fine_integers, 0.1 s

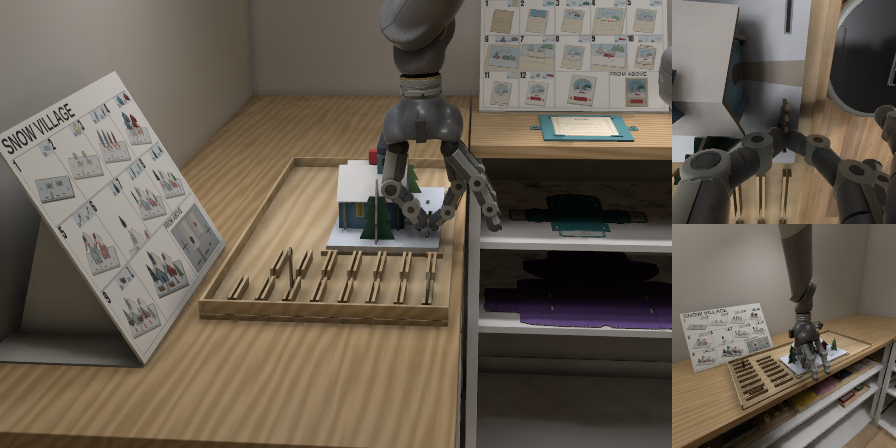R 502 35 54, -5 3 -100, -100 5 6, 0, tips 0 -10 175, 30 94 176, 0 9 177, -30 95 176. Base. Camera 524 1552 531, 7 -95 -31, -100 -7 -2
50190,3526,5444,21488,-22683,-957,0,0,-975,17451,3034,9443,17613,0,913,17744,-3034,9466,17593,0,0,0

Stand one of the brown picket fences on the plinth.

50217,3660,5233,21415,-22616,-695,0,0,1650,15976,3034,9433,17622,0,-3279,14953,-3034,9425,17610,2,2,1
